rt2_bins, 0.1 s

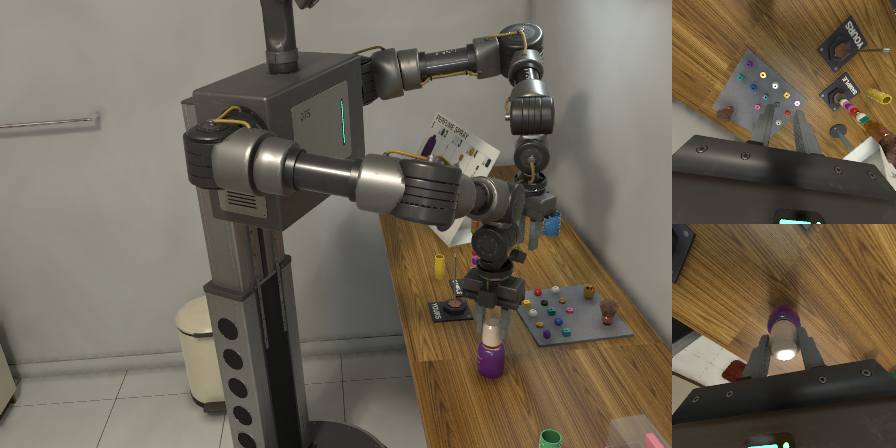R 497 2 108, 0 0 -100, 100 -5 0, 37. L 500 220 202, 0 0 -100, -89 45 0, 28. Base. Camera 821 -1089 907, -47 76 -44, 87 50 -7

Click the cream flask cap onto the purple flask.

0 128 128 128 128 128 128 132 128 128 128 128 128 128 190 128 128 128
